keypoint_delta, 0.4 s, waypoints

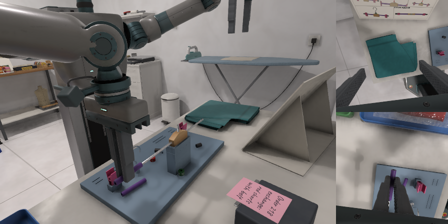R -105 270 355, 0 100 0, -80 0 60, 10. L 288 0 888, 0 100 0, -65 0 -76, 128. Camera 396, -2 36 93, 100 5 0

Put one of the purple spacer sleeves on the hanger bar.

R506500508492501505508501493 L500500500500500500500500500
